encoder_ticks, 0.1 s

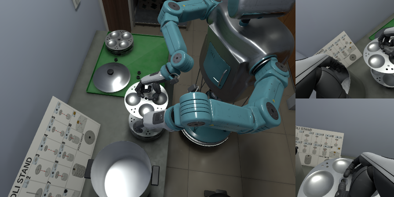R joints 117 -9 -95 73 -119 87 -43, 583 119 255, 37 40 -84, 73 -68 0, 7, tips 18 31 107, 18 62 108, 7 45 62. L joints 120 37 -74 50 96 -94 -7, 604 301 368, -14 -3 -99, -88 45 11, 96, tips 15 12 123, 21 -106 124, 4 -106 125. Torso joints 281. Base. Camera 717 536 989, -17 -49 -86, -93 36 -2
3375,1949,973,2877,699,3043,1553,7,18,31,107,18,62,108,7,45,62,3413,2465,1205,2619,3135,983,1965,96,15,12,123,21,-106,124,4,-106,125,281,0,0,2048

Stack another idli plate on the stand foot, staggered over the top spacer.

3362,1937,979,2850,682,3021,1528,0,18,36,104,19,55,105,7,45,63,3413,2465,1205,2619,3136,983,1966,96,15,12,123,21,-106,124,4,-106,125,281,0,0,2048
